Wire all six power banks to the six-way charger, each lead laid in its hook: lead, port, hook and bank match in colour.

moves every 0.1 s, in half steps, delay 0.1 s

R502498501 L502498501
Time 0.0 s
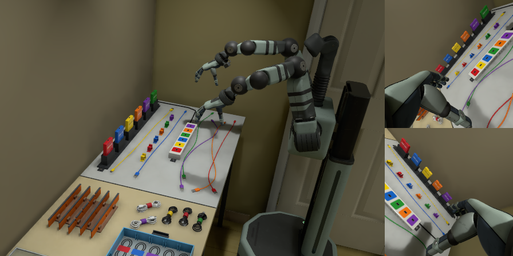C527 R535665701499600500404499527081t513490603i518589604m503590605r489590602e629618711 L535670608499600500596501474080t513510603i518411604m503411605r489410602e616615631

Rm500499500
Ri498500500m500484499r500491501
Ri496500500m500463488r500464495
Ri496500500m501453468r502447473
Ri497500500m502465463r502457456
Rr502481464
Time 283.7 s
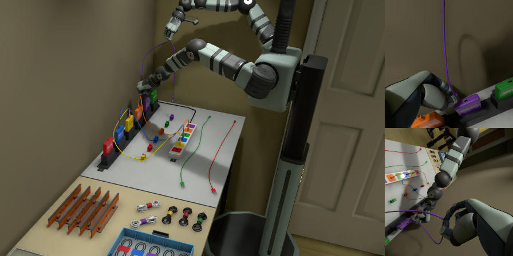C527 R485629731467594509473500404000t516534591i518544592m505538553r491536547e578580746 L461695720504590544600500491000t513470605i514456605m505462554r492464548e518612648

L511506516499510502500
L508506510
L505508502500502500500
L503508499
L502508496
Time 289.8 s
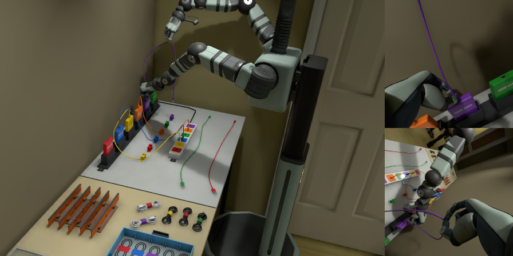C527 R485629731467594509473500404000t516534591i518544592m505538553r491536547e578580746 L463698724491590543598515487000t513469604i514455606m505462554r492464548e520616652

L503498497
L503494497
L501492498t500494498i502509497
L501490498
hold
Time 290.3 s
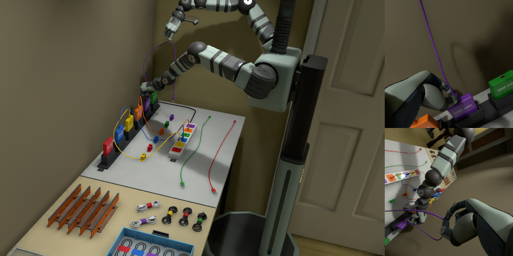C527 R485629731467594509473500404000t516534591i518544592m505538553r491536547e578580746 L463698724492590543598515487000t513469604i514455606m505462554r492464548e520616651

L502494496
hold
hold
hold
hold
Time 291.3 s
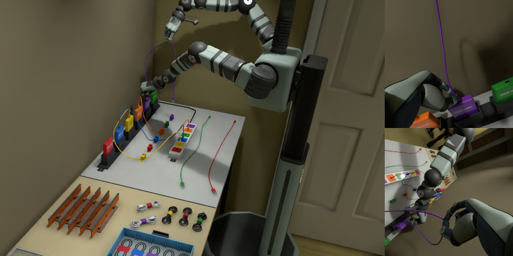C527 R485629731467594509473500404000t516534591i518544592m505538553r491536547e578580746 L462697724491589544599511497000t512470604i514456606m505462554r492464548e520616652

L502500496501496498500
hold
hold
hold
L502500496501506503500
L503502497500512504500
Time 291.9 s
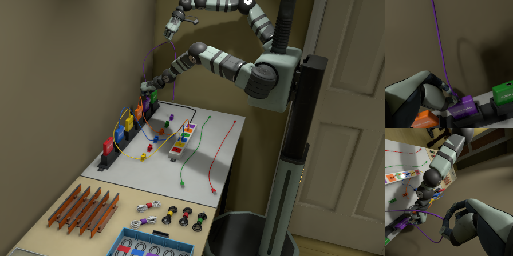C527 R485629731467594509473500404000t516534591i518544592m505538553r491536547e578580746 L462697724491589544600510500000t513470604i514456606m505462554r492464548e521617653

L502504495
L502504496502504501500
hold
L503502497500500500500
hold
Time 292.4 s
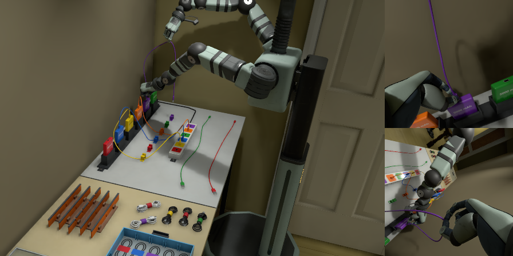C527 R485629731467594509473500404000t516534591i518544592m505538553r491536547e578580746 L462698723492589545599512494000t513470604i514456606m505462554r492464548e520617652

hold
L501500498
hold
hold
hold
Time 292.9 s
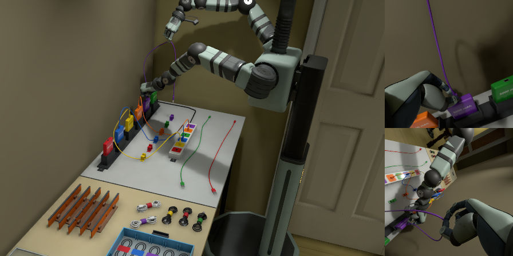C527 R485629731467594509473500404000t516534591i518544592m505538553r491536547e578580746 L462698724492589545599512495000t513470604i514456606m505462554r492464548e520617652

L503502499499502497500t501490497i502509497
L503506499499506493500t502484495i503515494
L502508496498506490500t502481492i504520491m500500499
L502510496498506490500i504521490
Lr500499499
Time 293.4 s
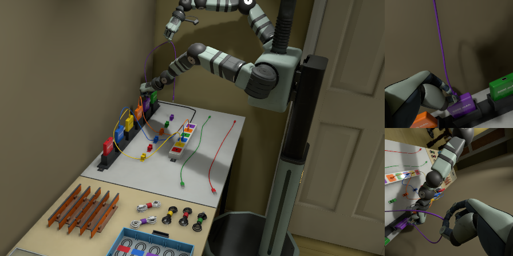C527 R485629731467594509473500404000t516534591i518544592m505538553r491536547e578580746 L463699724497590544599508491000t513468604i514455606m505462554r492464548e519617651

Lm500500499
hold
hold
hold
hold
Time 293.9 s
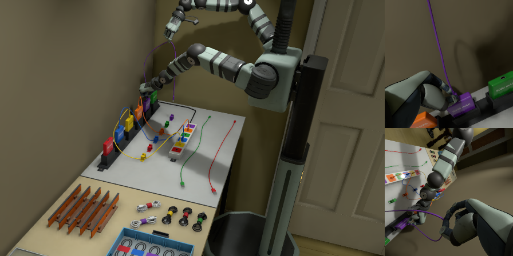C527 R485629731467594509473500404000t516534591i518544592m505538553r491536547e578580746 L463699724499590544599506490000t513468604i514456606m505462553r492464547e519617651

hold
L503510497497502497500
L503514497498504495500
L504516495499506493500
L504518495497506492500
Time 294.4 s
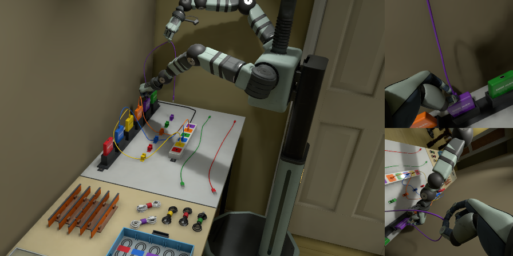C527 R485629731467594509473500404000t516534591i518544592m505538553r491536547e578580746 L463699724501590543599504488000t513468603i514456606m505462553r492464547e519618651

L503518497497506492500
L507518499497506492500
L508516497
hold
L508516497498502499500
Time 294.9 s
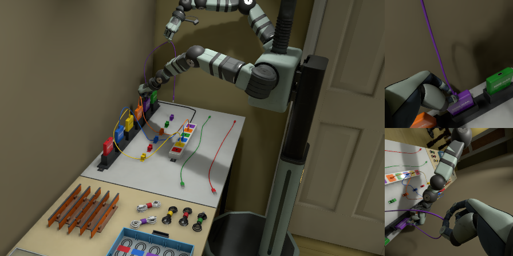C527 R485629730467594509473500404000t516534591i518544592m505538553r491536547e578580746 L463700724508590542599499484000t514469604i514456606m505462553r492464547e518619650

hold
hold
L508520497
L508522497
hold
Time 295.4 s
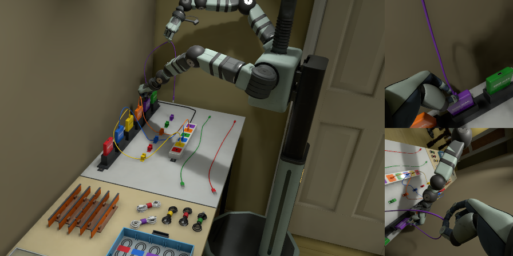C527 R485629731467594509473500404000t516534591i518544592m505538553r491536547e578580746 L463700724507590542599500483000t514469604i514456606m505462553r492464547e518619650

hold
L505512498
L503504497
L503502497
L503502497
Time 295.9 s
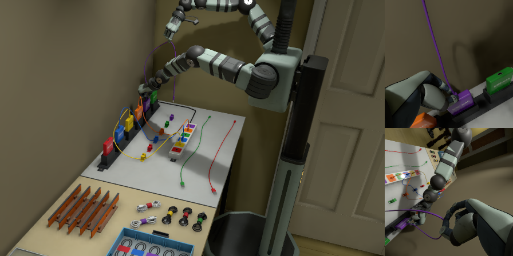C527 R485629731467594509473500404000t516534591i518544592m505538553r491536547e578580746 L462700724508590542599499483000t514469604i514456606m505462553r492464547e518619650

hold
hold
L503502497
hold
hold
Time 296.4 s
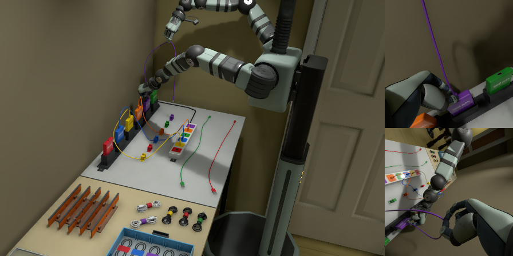C527 R485629731467594509473500404000t516534591i518544592m505538553r491536547e578580746 L463700724508591542599499483000t513469604i514456606m505462553r492464547e518619650

hold
L502500495t500490497i501511496
L503498493t500501500i500501500
L503498493i501500500
L502498495i501500500
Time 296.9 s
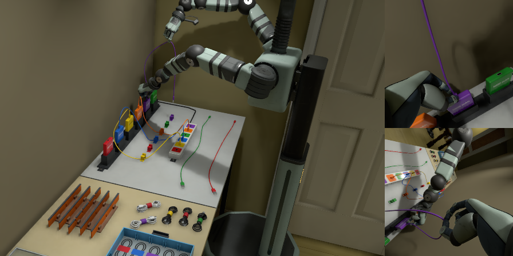C527 R485629731467594509473500404000t516534591i518544592m505538553r491536547e578580746 L463700724508591542599499483000t513470604i514455606m505462553r492464547e518618649

L501496494t500500499i500499500
L501492492i499498500
L500480485t500504500i499491500
L501470478t500509500i498483499m500501504r500501504
L509468475t500510500i499485497m500500505
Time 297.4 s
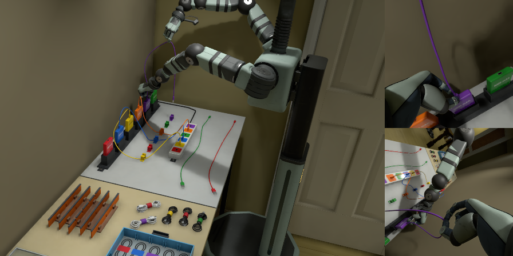C527 R485629731467594509473500404000t516534591i518544592m505538553r491536547e578580746 L463698722508591541599499483002t513472604i514454606m505462553r492464547e517616648

L522474479500502500500t499506501i499492499m500501506r500501504
L542482484500504500500t500501501i500499501m500500504r500501504
L560490489500506500500t500498500i500502501m500500504r500501504
L566494490499506502500t500498500m500500502r500501503
L567494488499506502500m500500502r500501502
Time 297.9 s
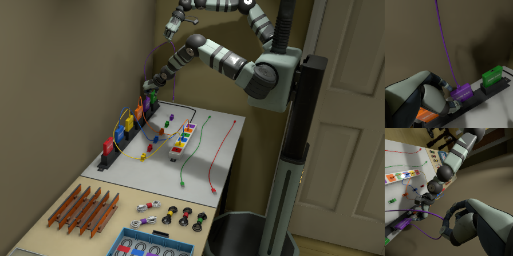C527 R485629731467594509473500404000t516534591i518544592m505538553r491536547e578580746 L471693718509591541598499480015t513480604i513441606m505463560r492465553e517605644

L567494488
L566494490498504499500
L563494491497506501500m500500501
L557494490499506502500
L536498492
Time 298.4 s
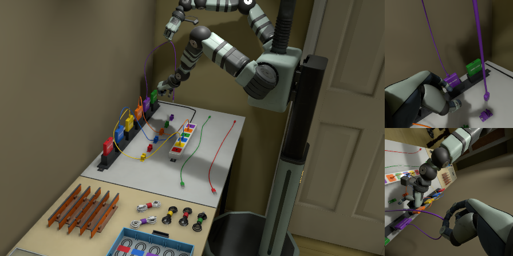C527 R485629731467594509473500404000t516534591i518544592m505538553r491536547e578580746 L489691715510591540597500476014t513479604i513442605m505463562r492466555e521597644

L517498497
L507498499
hold
hold
hold
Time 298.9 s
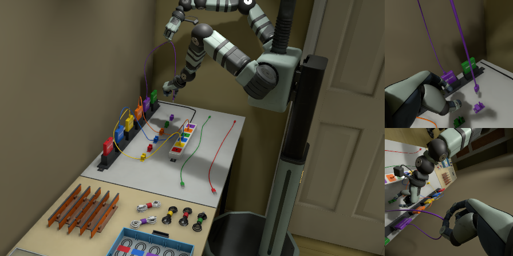C527 R485629731467594509473500404000t516534591i518544592m505538553r491536547e578580746 L494691715510591539597500474014t513479604i513442605m505464562r492466555e522595644

R504498500500514500500 L501500492500498500500
R504498502500528500500 L501500487499496502500
R505498502500532500500 L502500486498494504500
R505498502500530500500 L503500488499494502500
R502498501500520500500 L501500492499496502500
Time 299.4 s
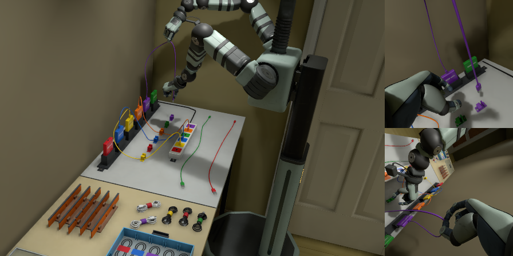C527 R486629732469594514458500409000t516534591i518544592m505538553r491536547e581578746 L494692713508592539597501477014t513479604i513442605m505464562r492466555e522595644

R501500498
R502500496500502500500
hold
hold
hold
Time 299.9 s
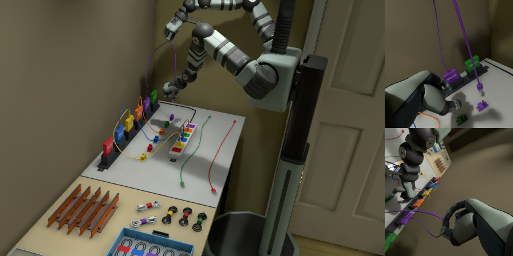C527 R486629732470594517449499414000t516534591i518544592m505538553r491536547e582576746 L494692712507592539598502479014t513479604i513442605m505464562r492466555e523595645

L505508518
L510518537503500499500
L511522544504500500500
L510520542
L510516535502502501500e498536519
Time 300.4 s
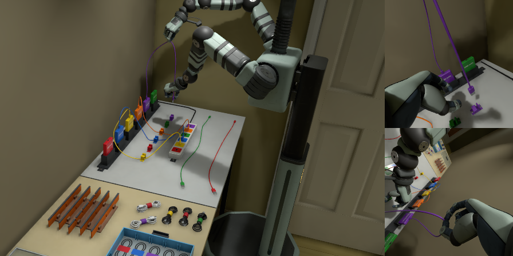C527 R486629732470594517449499414000t516534591i518544592m505538553r491536547e582576746 L495695719507591540598502479014t513479604i513442605m505464562r492466555e524599649

R502498496 L510512526e490536507
L506510520e492530503
L506508516e495528506
L504504511e494524504
Le494516499
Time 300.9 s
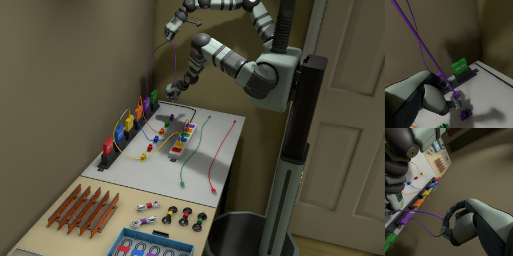C527 R486629732470594517449499414000t516534591i518544592m505538553r491536547e582576746 L497699727507591541598502478014t513479604i513442605m505464562r492466555e523607653

L501498498
hold
hold
L500502496t500497500i500503500
L501504494t500495500i500505500
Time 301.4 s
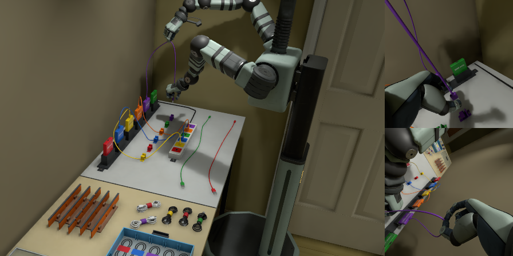C527 R486629732470594517449499414000t516534591i518544592m505538553r491536547e582576746 L497699728507591541598502478014t513479604i513442605m505464562r492466555e522609652

hold
L500498496t499496500i500505500
Lt499496500i500505500
Lt500496500i501505500
Lt500495500i500505500
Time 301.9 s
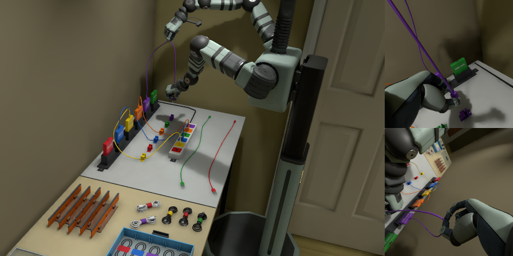C527 R486629732470594517449499414000t516534591i518544592m505538553r491536547e582576746 L497700727507591541598502478005t512473605i513449605m505463562r492466555e522609652

Lt500495500i500505500
Lt500495500i501505500
Lt500498499i500503499
Lt501494498i501507497m500500498r500500498
Lt501493497i501508497m500500497
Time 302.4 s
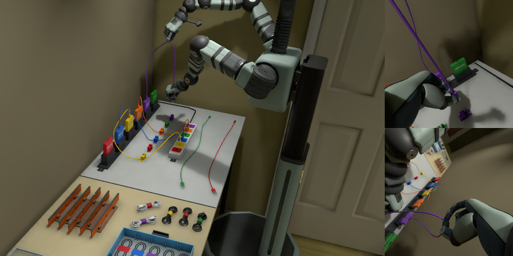C527 R486629732470594517449499414000t516534591i518544592m505538553r491536547e582576746 L497700727507591541598502478000t512470605i513453606m505463562r492466555e522609652

Lt501491497i501508497r500500497
Lm500500497
Lr500500498
Lt501492498m500500497r500500498
hold
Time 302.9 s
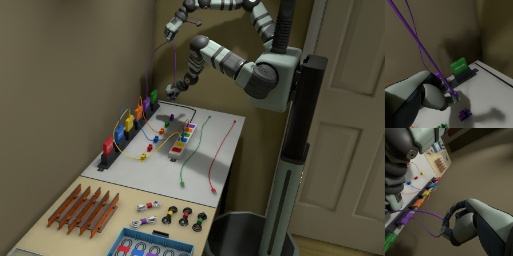C527 R486629732470594517449499414000t516534591i518544592m505538553r491536547e582576746 L497700727507591541598502478000t512469604i514454605m505463558r492466552e522609652

Lm500500497r500500498
hold
L501500498
Lm500499499r500499499
hold
hold
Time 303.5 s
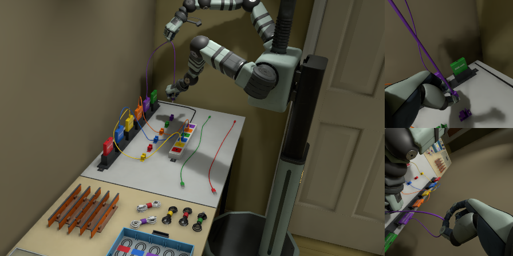C527 R486629732470594517449499414000t516534591i518544592m505538553r491536547e582576746 L497700727507591541598502478000t512469605i514454605m505463555r492466549e522609652

R501520483500496496500 L512494483
R500544470496492489500 L523488469r500499499
R497554463495492487500 L525488463
R496554465497492488500 L524488465
R498552466496490489500 L524488465
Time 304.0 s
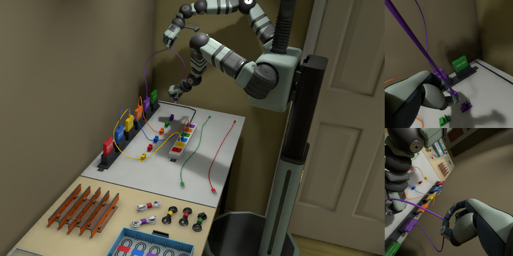C527 R485638727477596513454501411000t516534591i518544592m505538553r491536547e578579745 L501698721507591541598502478000t512469605i514454605m505462554r492465548e521606650

R499552467494490489500 L524488465502498501500
R499552467494490489500 L526488466
R498552466494490489500 L526488466
R498552466494490489500 L527488464
R498554466494490489500 L525490463
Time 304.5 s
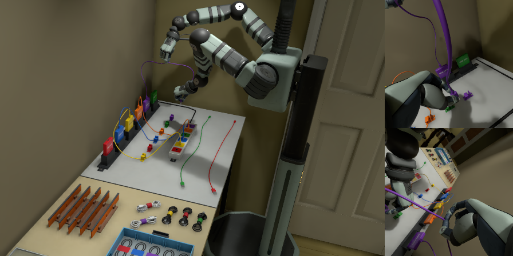C527 R485653718487599506463501407000t516534591i518544592m505538553r491536547e569587743 L508695712506591542598503479000t512469605i514454605m505462554r492464548e521600646

R499552467496490489500 L524490465
R499552467497490488500 L526488466
R499552467495490487500 L526488466502500501500
R499550469496492489500 L523490469
R500530480498496495500 L515494481
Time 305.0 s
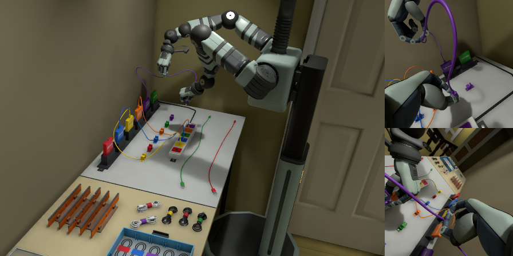C527 R484668709498600501472500404000t516534591i518544592m505538553r491536547e559597739 L514693703506590542598503479000t512469605i514454605m505462554r492464548e521596643

hold
R503498499 L504498500
hold
hold
hold
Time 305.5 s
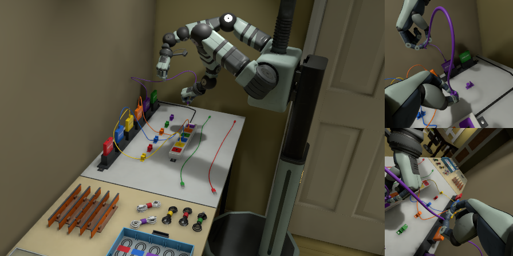C527 R484671708500600500473500404000t516534591i518544592m505538553r491536547e557601738 L515692702506590542598503479000t512469605i514454605m505462554r492464548e521595643

hold
R500498500
Lt502492498
R503500499
hold
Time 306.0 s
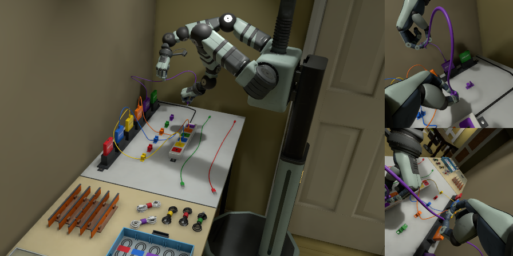C527 R483671708500600500473500404000t516534591i518544592m505538553r491536547e557601737 L515692702506590542598503479000t513469605i514454605m505462554r492464548e521595643

hold
hold
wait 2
Re494502493
hold
hold
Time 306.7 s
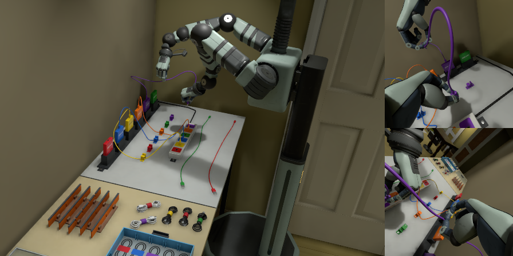C527 R483671708500600500473500404000t516534591i518544592m505538553r491536547e557600737 L515692702506590542598503479000t513469605i514454605m505462554r492464548e521595643

hold
L509530489
L517560481
L517566481e487560520
L514558482e487556514
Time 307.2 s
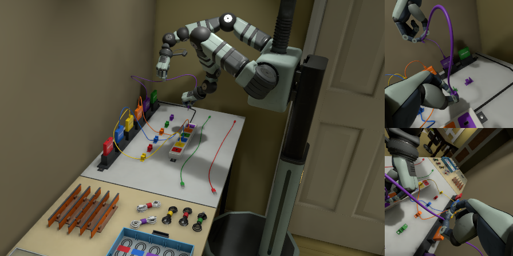C527 R484671708500600500473500404000t516534591i518544592m505538553r491536547e557600737 L517699700506590542598503479000t513469605i514454605m505462554r492464548e520600645

L514552484
L513544486
L509526491
L504510495
L503502497
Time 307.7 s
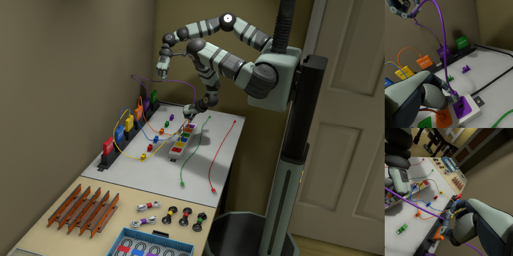C527 R483671708500600500473500404000t516534591i518544592m505538553r491536547e557600737 L519712696506590542598503479000t513469605i514454605m505462554r492464548e519612649

hold
L503500499
hold
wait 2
L506506496500502496500
L511514494500504491500
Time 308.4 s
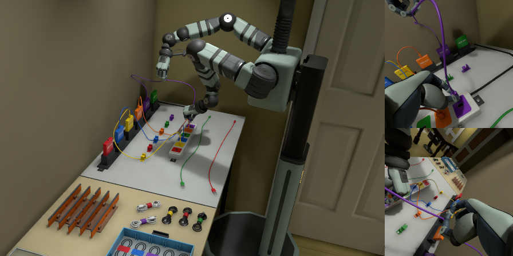C527 R483671708500600500473500404000t516534591i518544592m505538553r491536547e557600737 L520713696506590542598503479000t513469605i514454605m505462554r492464548e519612649

L509516495
L503512497
L503508499
L503506499
L503504499
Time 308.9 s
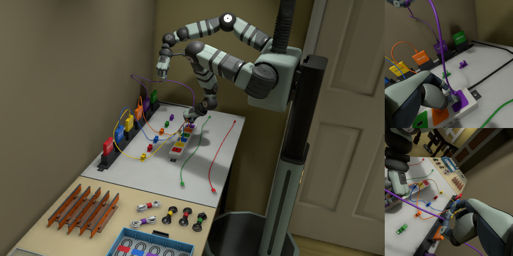C527 R483671708500600500473500404000t516534591i518544592m505538553r491536547e557600737 L521716696511590542597499477000t513469605i514454605m505462554r492464548e517614648

L501502498
hold
L503500499
hold
hold
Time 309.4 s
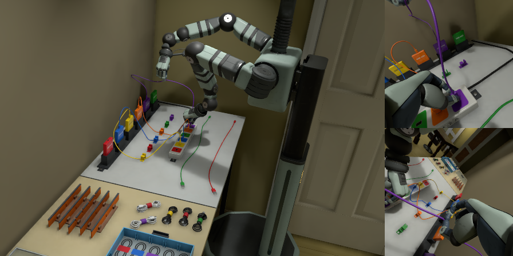C527 R483671708500600500473500404000t516534591i518544592m505538553r491536547e557600737 L521717696510590542597499477000t513469605i514454605m505462554r492464548e517615648

Lt501491497i501507498
hold
Lt502488496i502510497
Lt502481492i503519492r500500501
L503502499t504473486i506527485
